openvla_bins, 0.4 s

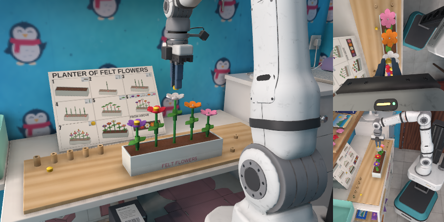R 30 -84 854, -2 95 31, 44 29 -85, 17. Base. Camera 454, 1 -95 -31

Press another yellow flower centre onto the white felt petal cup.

126 141 125 128 128 128 0 128 128 128
